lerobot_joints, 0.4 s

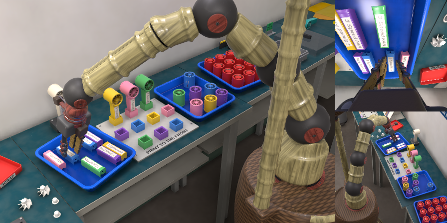R joints -64 31 9 86 -23 39 -121, 418 625 850, 35 14 -93, -36 93 0, 30. Torso joints 52. Base. Camera -565 781 1660, 72 -38 -58, -47 -88 -1
{"j1.pos": -63.6, "j2.pos": 30.7, "j3.pos": 9.2, "j4.pos": 85.9, "j5.pos": -23.3, "j6.pos": 39.4, "j7.pos": -121.2, "grip.pos": 23, "t1.pos": 52.3, "forward.pos": 0.0, "left.pos": 0.0, "turn_left.pos": 0.0}

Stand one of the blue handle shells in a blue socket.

{"j1.pos": -63.5, "j2.pos": 31.3, "j3.pos": 10.1, "j4.pos": 86.2, "j5.pos": -23.9, "j6.pos": 37.7, "j7.pos": -120.8, "grip.pos": 23, "t1.pos": 52.3, "forward.pos": 0.1, "left.pos": 0.0, "turn_left.pos": 0.0}
